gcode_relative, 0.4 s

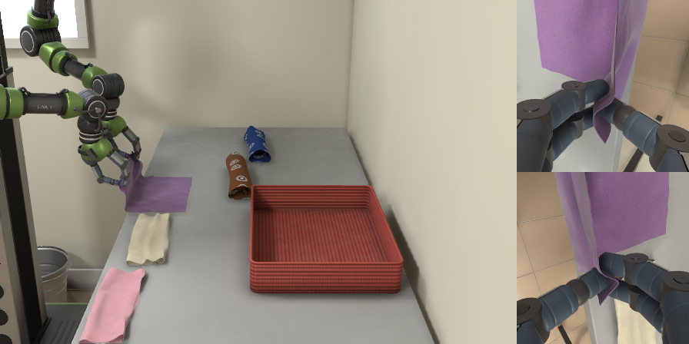R 288 -112 882, 55 -1 -84, 84 -2 55, 0, tips 0 -4 141, 12 5 144, -12 8 144. L 287 101 881, 55 -2 -84, -84 2 -55, 0, tips 0 3 144, 12 -4 147, -12 -4 146. Base. Camera 671 -1801 1587, 0 93 -37, 100 0 0

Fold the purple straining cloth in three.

T1 G91 G1 X9.6 Y-0.3 Z-9.0 A-0.1 B5.7 C-0.4 S0.0
T2 G91 G1 X10.3 Y-0.1 Z-8.3 A0.3 B5.9 C0.0 S0.0
